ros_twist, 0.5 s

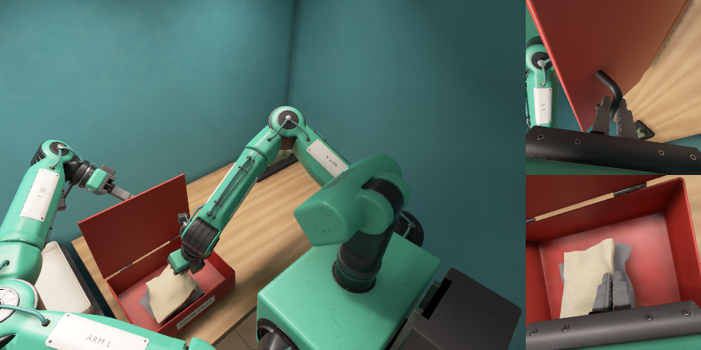R 467 148 77, 38 13 -92, -1 -99 -14, 4. L 606 187 274, -48 -58 -66, 81 0 -58, 10. Base. Camera -63 374 841, 56 -56 -61, -69 -72 3

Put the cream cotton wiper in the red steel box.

right_twist: {linear: {x: 0.002, y: -0.056, z: -0.049}, angular: {x: -0.10, y: 0.00, z: 0.00}}
right_gripper: {position: 0.004}
left_twist: {linear: {x: 0.000, y: 0.000, z: 0.000}, angular: {x: 0.00, y: 0.00, z: 0.00}}
left_gripper: {position: 0.008}
cmd_vel: {linear: {x: 0.000, y: 0.000}, angular: {z: 0.000}}
